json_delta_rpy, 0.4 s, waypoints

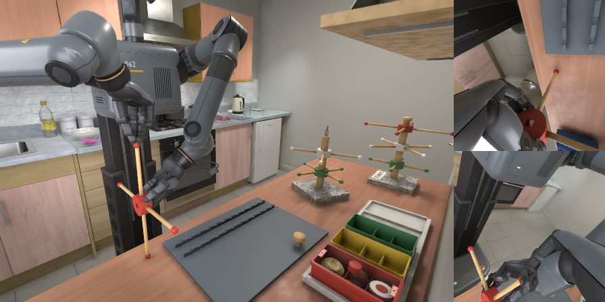R 361 -198 344, 0 0 -100, -41 91 0, 0, tips 17 41 123, 24 52 125, 6 48 123, -13 41 63. L 367 -194 168, 16 -95 -25, 69 -7 72, 46, tips 17 -15 124, 26 -77 125, 6 -77 124, -14 -43 56. Base. Camera 873 -457 474, -62 72 -30, 76 65 0

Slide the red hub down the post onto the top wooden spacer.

{"right": {"position": {"x": 1.3, "y": -1.5, "z": -12.0}, "rotation": {"roll": -0.2, "pitch": 0.0, "yaw": -0.1}, "thumb": {"thumb_x": 0.9, "thumb_y": 5.6, "thumb_z": -1.1}, "index": {"index_x": 0.0, "index_y": -5.3, "index_z": -1.9}, "middle": {"middle_x": 0.0, "middle_y": -1.3, "middle_z": -0.6}, "ring": {"ring_x": 0.0, "ring_y": 0.0, "ring_z": 1.0}}, "left": {"position": {"x": -0.7, "y": 0.8, "z": -0.1}, "grip": 0.33, "thumb": {"thumb_x": 4.6, "thumb_y": -41.8, "thumb_z": -13.5}, "index": {"index_x": -0.1, "index_y": 21.1, "index_z": -4.2}, "middle": {"middle_x": 0.0, "middle_y": 21.2, "middle_z": -7.1}, "ring": {"ring_x": 0.1, "ring_y": 0.0, "ring_z": -0.1}}}
